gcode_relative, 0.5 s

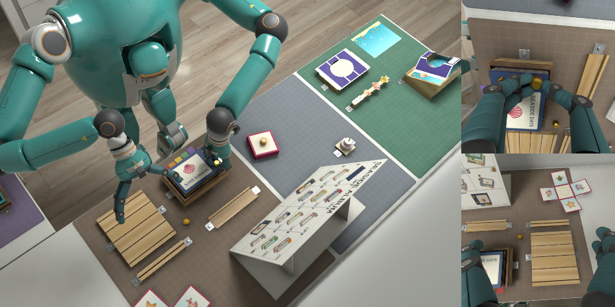R 489 -253 994, 63 -3 -77, -1 -100 3, 126, tips 0 -93 133, 12 92 135, -12 91 135. L 463 -4 877, -1 0 -100, 100 3 -1, 12, tips 0 14 145, 12 -16 147, -12 -14 145. Base. Camera 913 -425 2016, -34 36 -87, 65 76 6

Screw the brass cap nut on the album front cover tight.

T2 G91 G1 X-0.4 Y-0.7 Z0.1 A-0.1 B0.0 C-25.0 S0.0
T2 M100 (thumb) 0.0 -7.4 -3.9
T2 M100 (index) 0.0 7.4 -3.2
T2 M100 (middle) 0.0 4.6 -2.4
